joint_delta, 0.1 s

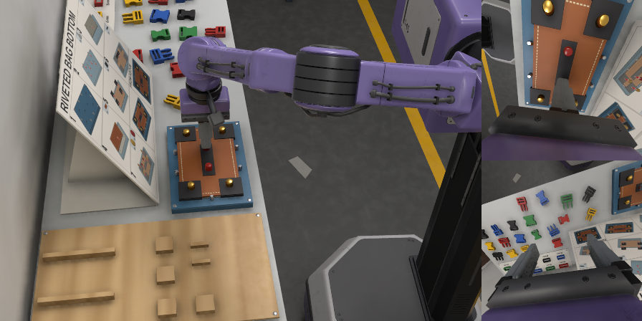R joints 141 12 12 71 7 -86 32, 596 -266 1105, 0 0 -100, 0 100 0, 94. L joints 106 12 55 81 92 74 132, 534 40 900, 0 0 -100, 100 7 0, 0. Torso joints 770. Base. Camera 510 1043 1848, -3 -70 -71, -100 4 1

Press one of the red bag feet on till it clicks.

R490498501487503494500500 L481493495484497490498500 B500500500
